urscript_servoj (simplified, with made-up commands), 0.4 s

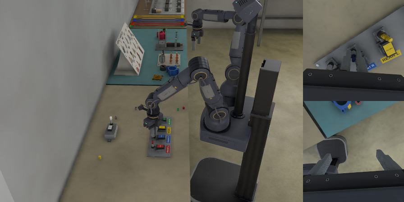R joints -12 3 -27 89 -18 83 -14, 377 -389 246, 0 0 -100, 0 -100 0, 110. L joints 31 13 5 114 -27 47 -27, 353 389 46, 0 0 -100, -31 -95 0, 12. Torso joints 497. Base. Camera -231 1576 1177, 37 -74 -57, -90 -43 -3
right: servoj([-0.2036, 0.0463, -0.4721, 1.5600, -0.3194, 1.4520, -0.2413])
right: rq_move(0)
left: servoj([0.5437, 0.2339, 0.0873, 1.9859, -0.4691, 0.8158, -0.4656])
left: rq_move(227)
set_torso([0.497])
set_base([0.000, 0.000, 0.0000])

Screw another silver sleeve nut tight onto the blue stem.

left: servoj([0.6501, 0.2423, 0.2060, 1.9892, -0.5140, 0.8195, -1.3602])
left: rq_move(239)
set_base([0.000, 0.000, -0.0001])
